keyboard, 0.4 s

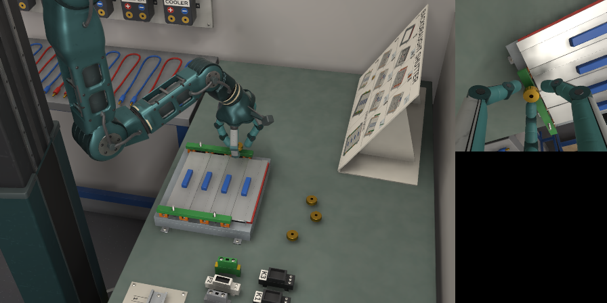R -11 953 1114, 0 100 0, -92 0 -38, 36, tips 0 -27 152, 23 13 152, -22 13 152. Base. Camera 1022, -2 66 75, 100 4 0

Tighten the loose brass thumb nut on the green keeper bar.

> a12 r5 s5 z6 index 0 0 1
